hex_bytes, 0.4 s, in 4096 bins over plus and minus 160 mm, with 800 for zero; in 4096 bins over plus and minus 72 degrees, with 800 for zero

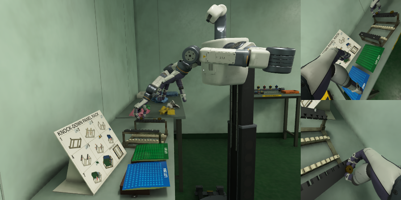R -88 385 1569, 1 100 0, -94 1 -34, 20, tips 15 28 124, 24 63 125, 7 64 125, -10 42 57, -22 41 52. L 97 161 995, 0 100 0, 81 0 -59, 96, tips 15 12 123, 21 -106 124, 4 -106 125, -13 -107 122, -28 -104 102. Base. Camera 1336, -1 16 99, 100 5 0

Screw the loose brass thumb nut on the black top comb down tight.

7F280D8027F6804D42F4E80788F7C97F27B77E77F27B77DE800800800800800800800800800800800800000800800800800800800800800800800800800800800800800800800
